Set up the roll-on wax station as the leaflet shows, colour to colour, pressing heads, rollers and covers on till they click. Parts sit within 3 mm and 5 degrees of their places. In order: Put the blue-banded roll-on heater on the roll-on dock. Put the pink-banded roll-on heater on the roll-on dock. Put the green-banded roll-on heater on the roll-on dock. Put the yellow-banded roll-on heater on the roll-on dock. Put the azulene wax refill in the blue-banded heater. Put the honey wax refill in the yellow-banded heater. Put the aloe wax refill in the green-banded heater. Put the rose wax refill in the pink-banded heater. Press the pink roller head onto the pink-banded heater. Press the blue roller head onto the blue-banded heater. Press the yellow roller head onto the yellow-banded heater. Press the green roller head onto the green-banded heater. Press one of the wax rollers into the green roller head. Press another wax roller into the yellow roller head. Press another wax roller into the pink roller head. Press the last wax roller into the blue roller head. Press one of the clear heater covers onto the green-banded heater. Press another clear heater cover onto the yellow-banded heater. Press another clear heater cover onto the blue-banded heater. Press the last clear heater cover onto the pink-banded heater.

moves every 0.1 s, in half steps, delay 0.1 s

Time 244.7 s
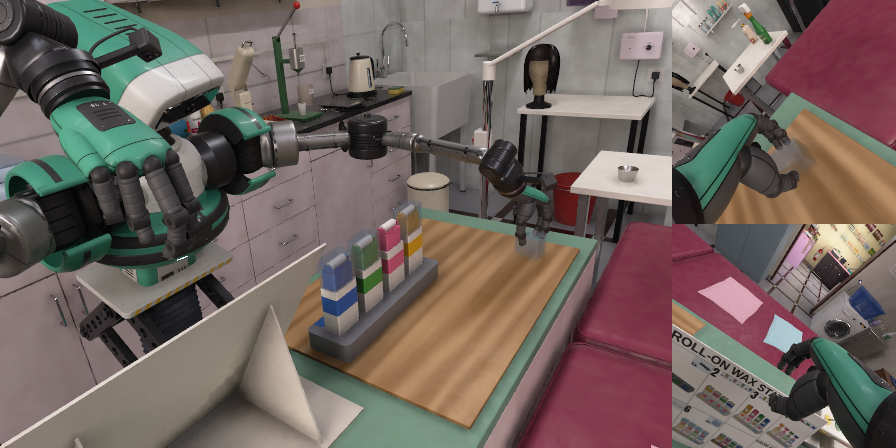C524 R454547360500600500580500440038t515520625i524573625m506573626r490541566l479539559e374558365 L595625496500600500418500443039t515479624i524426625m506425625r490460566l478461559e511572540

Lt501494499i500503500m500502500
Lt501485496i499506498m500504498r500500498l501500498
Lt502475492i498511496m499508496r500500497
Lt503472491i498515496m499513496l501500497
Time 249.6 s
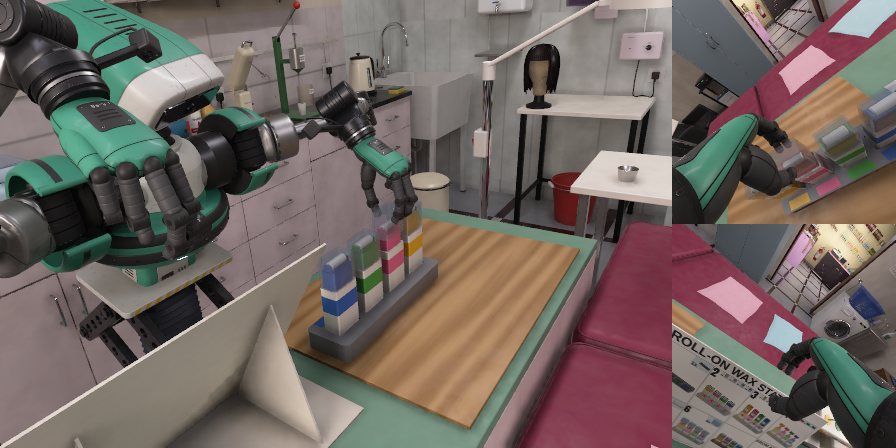C524 R454547360500600500580500440038t515520625i524573625m506573626r490541566l479539559e374558365 L515589461500600499421501561028t514474624i523431625m506431625r490457556l478459551e505562559

hold
L498510501
L498522501
L500526500
L500524500
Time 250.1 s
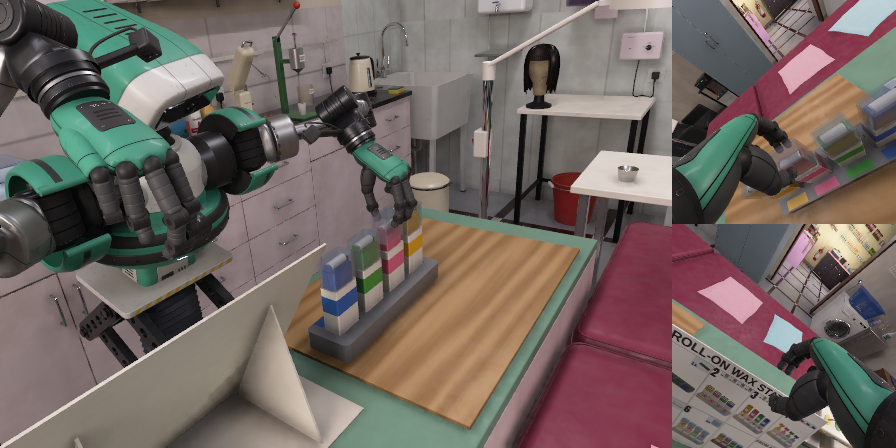C524 R454547360500600500580500440038t515520625i524573625m506573626r490541566l479539559e374558366 L514592461500600499421501561028t514474624i523431625m506431625r490457556l478459551e505562559

L500524500
L500526500
L501526502
L501532502
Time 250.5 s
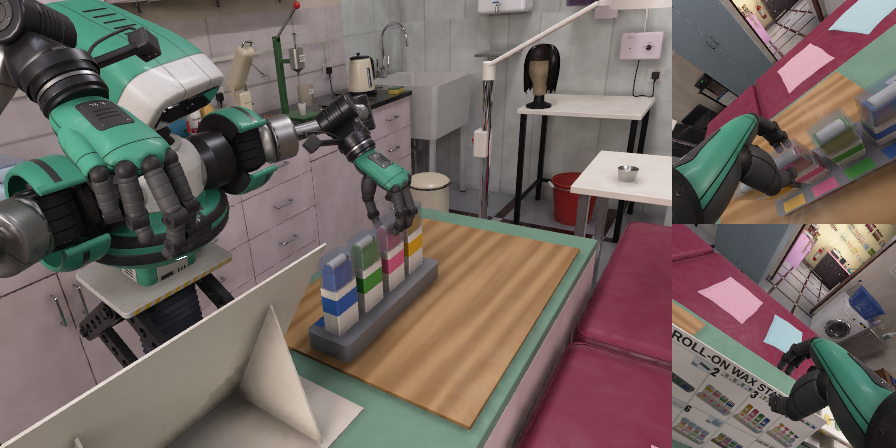C524 R453547360500600500580500440038t515520625i524573625m506573626r490541566l479539559e374558366 L514595461501600498421502561028t514474624i523431625m506431625r490457556l478459551e504564560

L503534501
L503536501
hold
L501534502
L503524501
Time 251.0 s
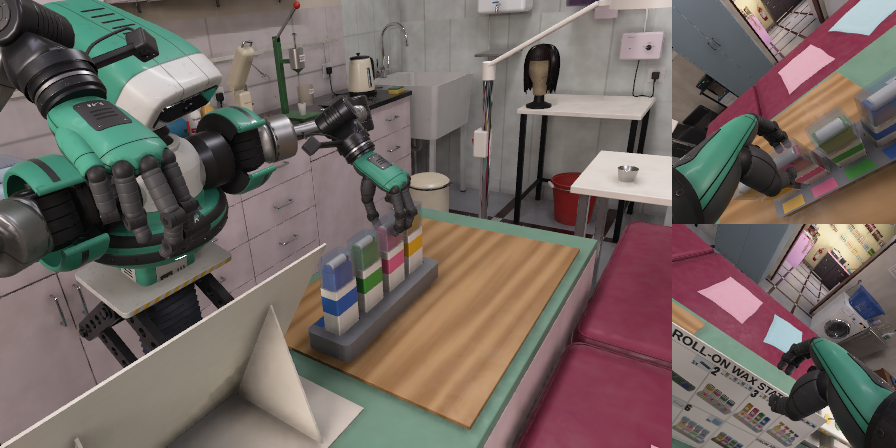C524 R453547360500600500580500440038t515520625i524573625m506573626r490541566l479539559e374558366 L514596460502600498421503561028t514474623i523431625m506431624r490457556l478459551e504564561

L503510501
L501496502
L501484502
L501482502
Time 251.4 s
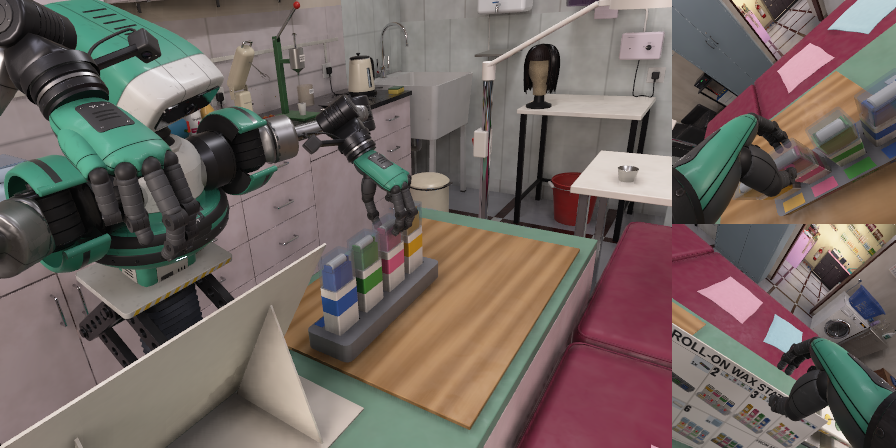C524 R454547360500600500580500440038t515520625i524573625m506573626r490541566l479539559e374558365 L514595461500600499421501561028t514474624i523431625m506431625r490457556l478459551e505564560

hold
hold
hold
hold
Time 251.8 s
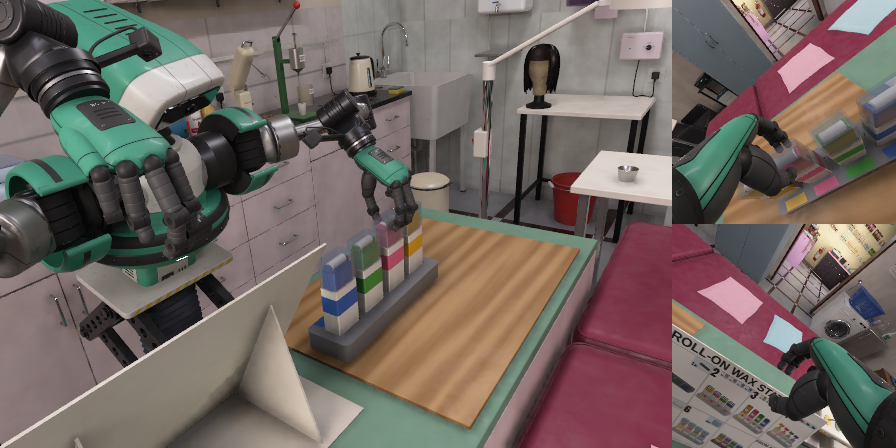C524 R454547360500600500580500440038t515520625i524573625m506573626r490541566l479539559e374558366 L514593461500600499421501561028t514474624i523431625m506430625r490457556l478459551e505563560

L500506500
L498510501500498500500t503479494i499511498m500509497
L498510501t501493498i500504499m500503499
Lt500501500i500499500m500499500
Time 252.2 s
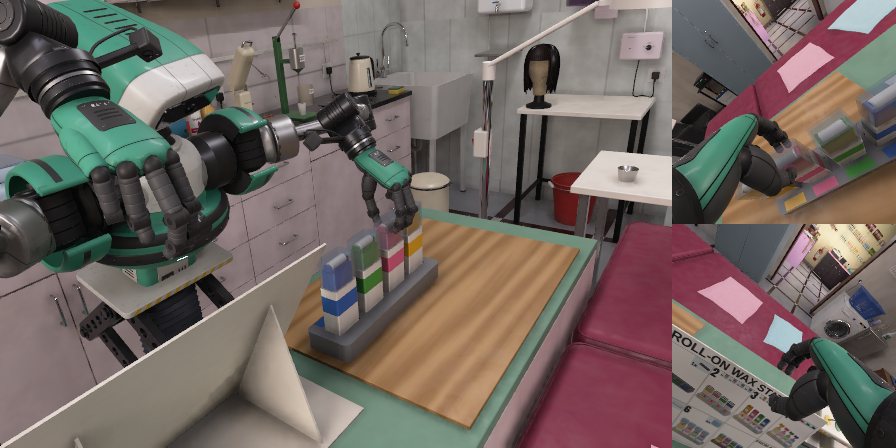C524 R454547360500600500580500440038t515520625i524573625m506573626r490541566l479539559e374558365 L514595461500600499420501560029t514474624i523431625m506430625r490457556l478459551e505564560

Lt500501500i500499500
Lt500501500i500498500m500498500
Lt500502500i500498500m500498500
Lt500506500i500494500m500494500r500501501l500501501
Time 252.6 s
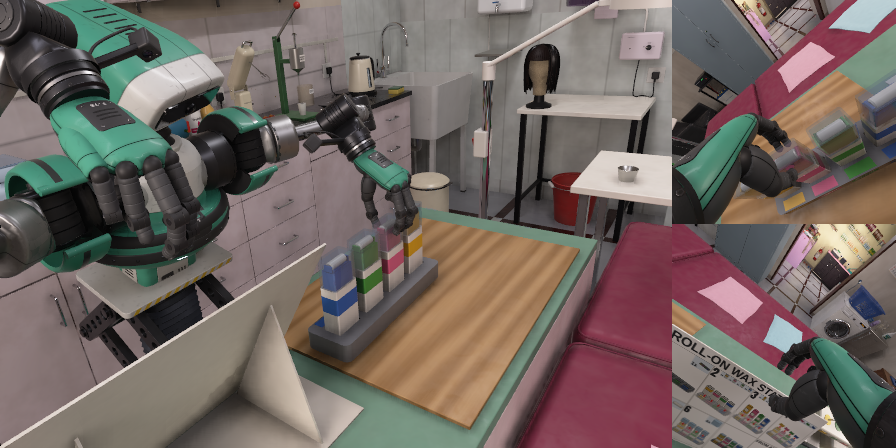C524 R454547360500600500580500440038t515520625i524573625m506573626r490541566l479539559e374558366 L514595461500600499420501560034t514477624i524428625m506428625r490457556l478459551e505564560

Lt500508500i500494500m500494500r500501502l501502503
L500500500t500506500m500496500r500502506l501501505
Lr500501504l501501504
L500498500r501503504
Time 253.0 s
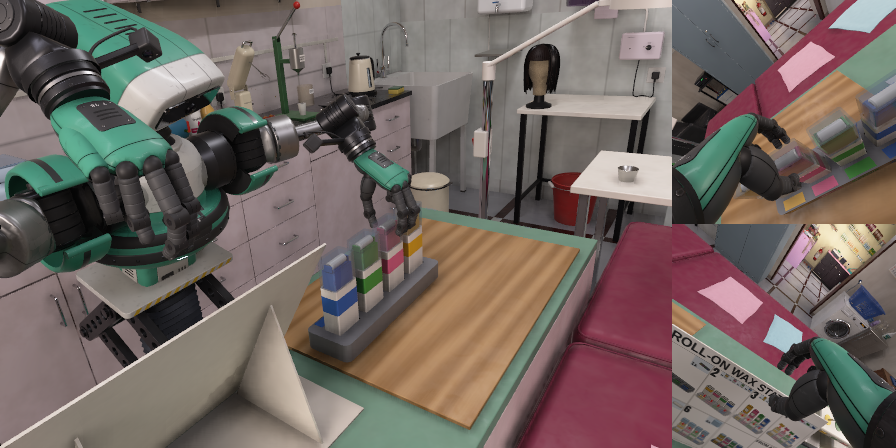C524 R454547360500600500580500440038t515520625i524573625m506573626r490541566l479539559e374558366 L514595461500600499420501560046t514484624i524423625m506423625r490459560l478460554e505564560

L500486500t501500501r500502503l500500503
L500470500t501502501i500498500m500497500r500501503
L498450501t501508500i500492500m500492500r500500502l500500503e502480493
L496436501t500512500i500488500m500488500e502470487
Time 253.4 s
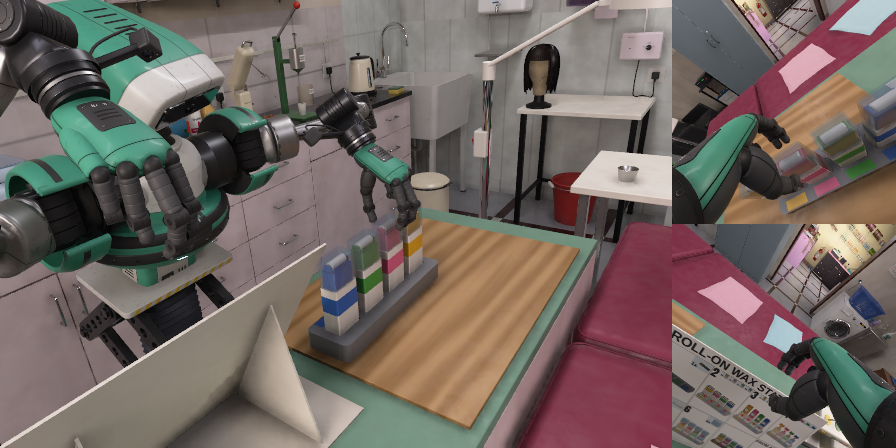C524 R454547360500600500580500440038t515520625i524573625m506573626r490541566l479539559e374558366 L515591461500600499420501560049t515485625i524421625m506421625r490461564l478461558e505563559

L491428505r500499502
L483430512l501500501
L468438524
L456448532
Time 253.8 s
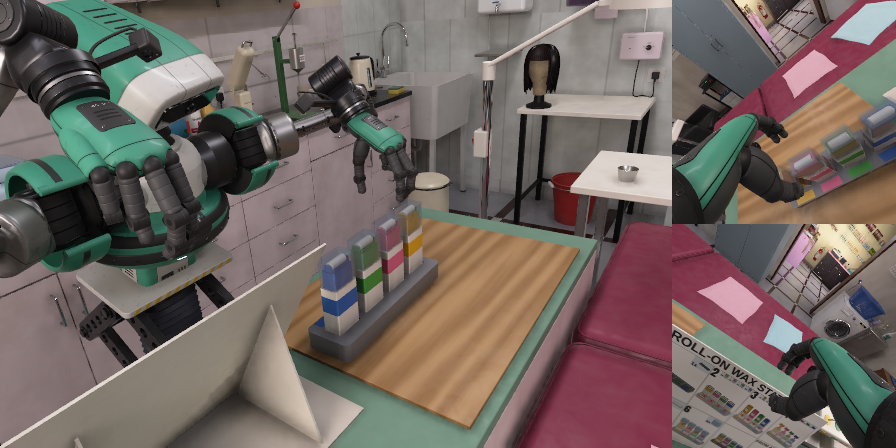C524 R454547360500600500580500440038t515520625i524573625m506573626r490541566l479539559e374558365 L512576462500600499420501560071t515496625i524410625m506411625r490460566l479461559e505558558

L448460539
L446472540
L455484535
L467492526
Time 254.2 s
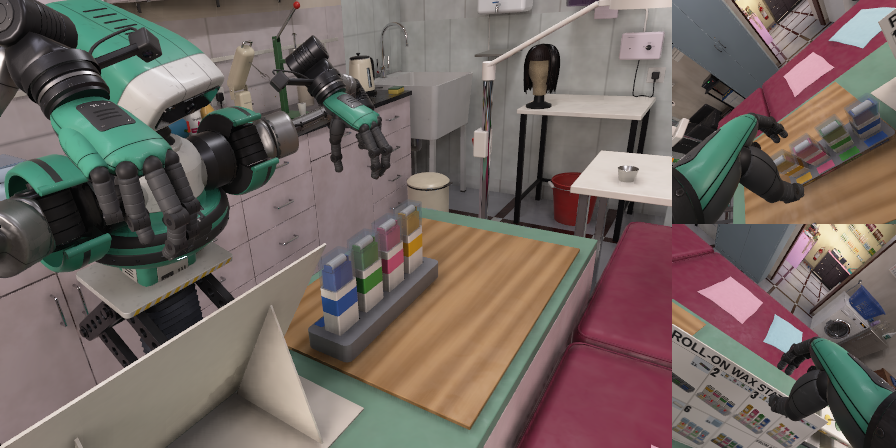C524 R454547360500600500580500440038t515520625i524573625m506573626r490541566l479539559e374558365 L502569470501600499420501560072t515497624i524410625m506410625r490460566l479461560e503556561

L482498515
hold
hold
hold
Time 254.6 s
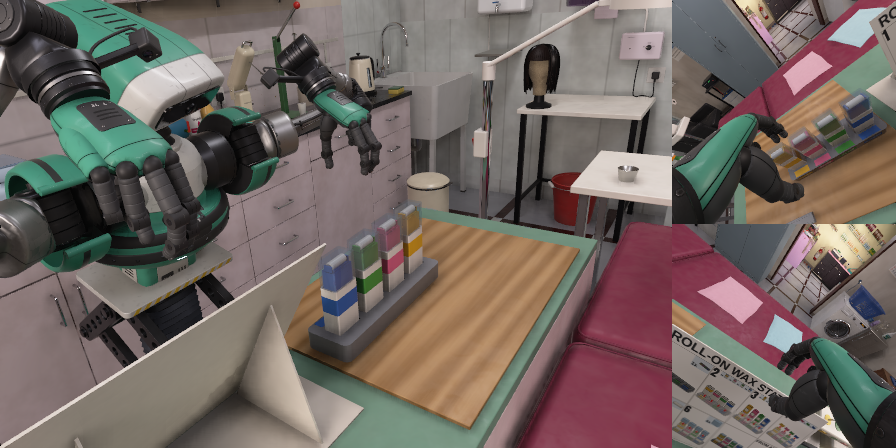C524 R454547360500600500580500440038t515520625i524573625m506573626r490541566l479539559e374558366 L499568473501600499420501560072t515497624i524410625m506410625r490460566l479461560e502555563

hold
hold
hold
hold
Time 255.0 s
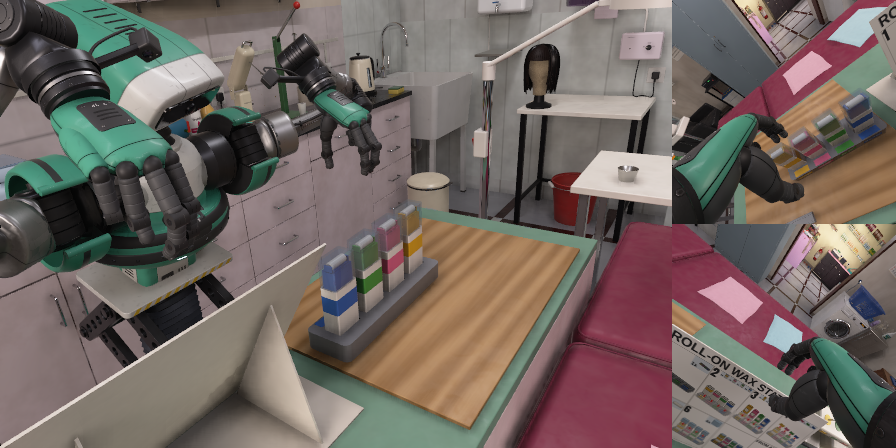C524 R454547360500600500580500440038t515520625i524573625m506573626r490541566l479539559e374558365 L499568473500600499420501560072t515497624i524410625m506410625r490460566l479461560e502555563

hold
hold
hold
hold
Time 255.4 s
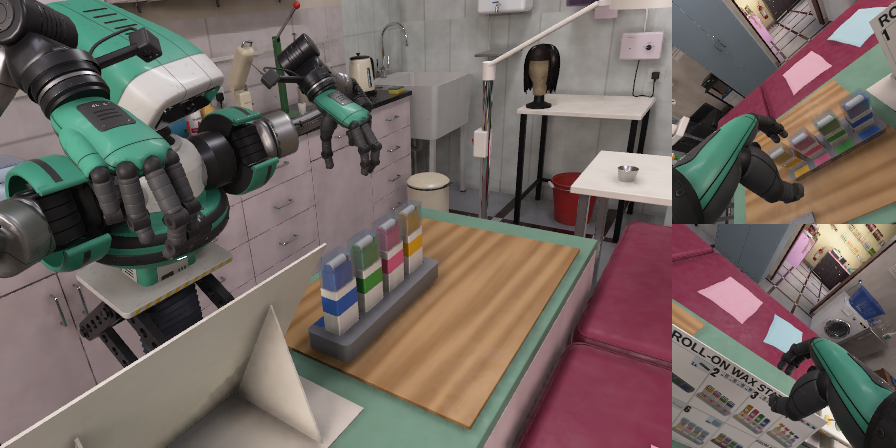C524 R454547360500600500580500440038t515520625i524573625m506573626r490541566l479539559e374558365 L499568473500600499420501560072t515497624i524410625m506410625r490460566l479461560e502555563

done
